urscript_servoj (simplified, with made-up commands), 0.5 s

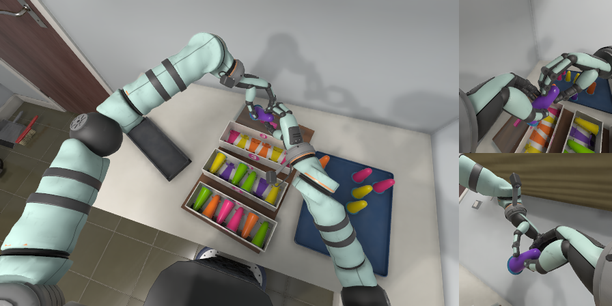R joints 35 22 -26 110 25 -39 51, 557 -8 303, 54 64 -54, 64 11 76, 18, tips 13 24 104, 18 55 105, 3 54 105. L joints 82 35 -55 60 132 -78 24, 577 12 294, -42 -36 -83, -71 71 5, 29, tips 12 -19 105, 18 -60 105, 3 -61 106. Torso joints 282. Base. Camera 237 -29 760, 39 17 -91, 31 -95 -5
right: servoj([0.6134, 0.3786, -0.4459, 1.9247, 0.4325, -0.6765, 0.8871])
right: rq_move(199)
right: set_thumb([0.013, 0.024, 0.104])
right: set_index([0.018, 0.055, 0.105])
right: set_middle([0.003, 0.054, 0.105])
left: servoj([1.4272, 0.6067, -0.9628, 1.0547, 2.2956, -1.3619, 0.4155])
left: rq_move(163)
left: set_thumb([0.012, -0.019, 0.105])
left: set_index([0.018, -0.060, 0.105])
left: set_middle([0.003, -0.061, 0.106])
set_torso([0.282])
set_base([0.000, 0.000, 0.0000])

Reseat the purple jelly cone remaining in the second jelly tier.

right: servoj([0.6148, 0.3790, -0.4459, 1.9230, 0.4332, -0.6757, 0.8869])
right: rq_move(245)
right: set_thumb([0.014, 0.031, 0.102])
right: set_index([0.018, 0.050, 0.104])
right: set_middle([0.003, 0.052, 0.105])
left: servoj([1.4462, 0.6027, -0.9552, 1.0186, 2.3169, -1.3925, 0.4102])
left: rq_move(136)
left: set_thumb([0.012, -0.014, 0.105])
left: set_index([0.018, -0.064, 0.105])
left: set_middle([0.003, -0.065, 0.105])
set_base([0.000, 0.000, 0.0001])
